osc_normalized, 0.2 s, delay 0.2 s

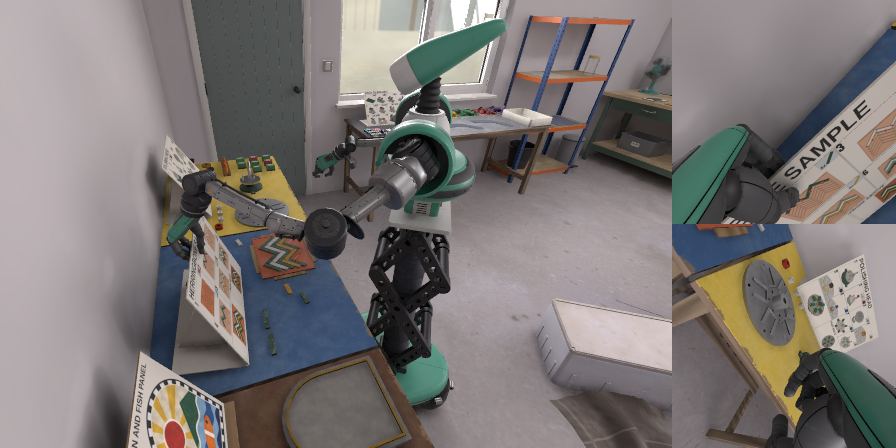R 443 -399 132, 29 -37 -88, 79 61 0, 11, tips 18 29 107, 18 65 108, 6 44 74, -10 40 66, -22 39 59. L 553 420 257, -24 -11 -96, -88 -39 26, 0, tips 16 -37 124, 21 -51 125, 4 -49 124, -12 -47 121, -27 -53 109. Base. Camera 11 1038 837, 20 -81 -55, -97 -26 3

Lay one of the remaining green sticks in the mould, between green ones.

[0.000, 0.000, 0.000, 0.000, 0.000, 0.000, 0.77, 0.000, 0.000, 0.000, 0.000, 0.000, 0.000, 0.000, 0.000, 0.000, 0.000, 0.000, 0.000, 0.000, 0.000, 0.000, 0.072, 0.046, -0.038, 0.000, 0.000, 0.000, 0.99, 0.000, 0.000, 0.000, 0.000, 0.000, 0.000, 0.000, 0.000, 0.000, 0.000, 0.000, 0.000, 0.000, 0.000, 0.000, 0.000, 0.000, 0.000]
